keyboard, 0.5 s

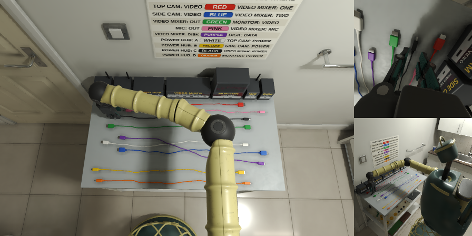R -301 1076 406, 1 100 1, 2 -1 100, 29. Base. Camera 1119, 0 94 33, 100 0 0

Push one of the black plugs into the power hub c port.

> a6 f8 s2 x7
